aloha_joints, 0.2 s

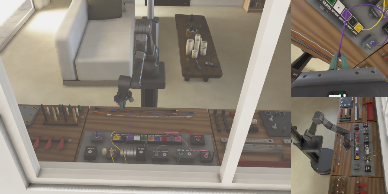R joints 9 45 77 -8 63 -49, 573 -171 194, -10 -10 -99, 70 -72 0, 11. Torso joints 524. Base. Camera 1991 12 1422, -78 -2 -63, -3 100 0
[0.152, 0.786, 1.349, -0.134, 1.098, -0.857, 0.10, 0.524, 0.000, 0.000, 0.000]

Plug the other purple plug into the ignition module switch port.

[0.170, 0.784, 1.291, 0.004, 1.061, -0.890, 0.00, 0.524, 0.000, 0.000, 0.000]
